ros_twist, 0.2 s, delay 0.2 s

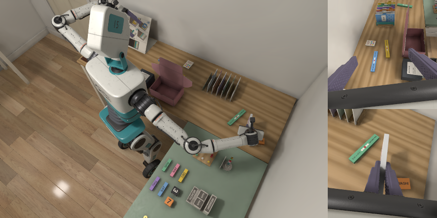R 494 -640 141, 61 28 -74, 48 -87 6, 12. L 409 315 384, 38 -66 -64, -86 -50 0, 128. Base. Camera -237 -792 1382, 30 42 -86, 74 -66 -6

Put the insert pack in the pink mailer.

right_twist: {linear: {x: -0.069, y: 0.049, z: 0.080}, angular: {x: -0.12, y: -0.21, z: 0.69}}
right_gripper: {position: 0.000}
left_twist: {linear: {x: 0.000, y: 0.000, z: 0.000}, angular: {x: 0.00, y: 0.00, z: 0.00}}
left_gripper: {position: 0.128}
cmd_vel: {linear: {x: 0.000, y: 0.000}, angular: {z: 0.00}}
